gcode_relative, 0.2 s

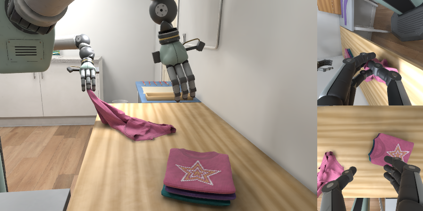R 426 -414 245, 24 -9 -97, -37 -93 -1, 66, tips 0 -43 145, 23 42 147, 0 41 147, -23 42 147. L 309 127 162, -22 -75 -62, 17 60 -78, 0, tips 0 4 142, 23 4 143, 0 -14 149, -23 4 143. Base. Camera -21 -988 398, 52 81 -27, 84 -54 3

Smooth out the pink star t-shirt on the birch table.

T1 G91 G1 X2.6 Y25.9 Z-10.9 A0.0 B0.8 C1.5 S62.3
T1 M100 (thumb) 0.0 3.9 0.0
T1 M100 (index) 0.0 -2.2 0.0
T1 M100 (middle) 0.0 -2.3 0.0
T1 M100 (ring) 0.0 -2.0 0.0
T2 G91 G1 X-0.3 Y-0.6 Z0.2
